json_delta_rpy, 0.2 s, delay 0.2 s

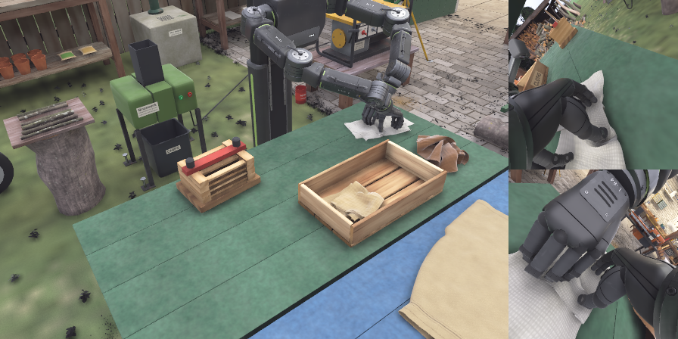R 613 0 14, 0 -1 -100, 5 100 -1, 50, tips 13 10 104, 16 73 105, 3 71 105, -11 67 102, -23 68 92. L 532 6 14, 0 0 -100, 5 100 0, 47, tips 10 -8 104, 18 -67 105, 3 -69 105, -11 -67 102, -23 -69 92. Base. Camera 1433 -1149 858, -67 44 -60, 59 81 -6

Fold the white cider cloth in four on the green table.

{"right": {"grip": 0.00, "thumb": {"thumb_x": 6.0, "thumb_y": 40.1, "thumb_z": -26.3}, "index": {"index_x": -0.3, "index_y": -24.4, "index_z": -6.3}, "middle": {"middle_x": 0.0, "middle_y": -14.2, "middle_z": -3.3}}, "left": {"grip": 0.00, "thumb": {"thumb_x": 4.6, "thumb_y": -33.1, "thumb_z": -23.3}, "index": {"index_x": -0.2, "index_y": 20.3, "index_z": -8.4}, "middle": {"middle_x": 0.2, "middle_y": 11.8, "middle_z": -3.4}}}
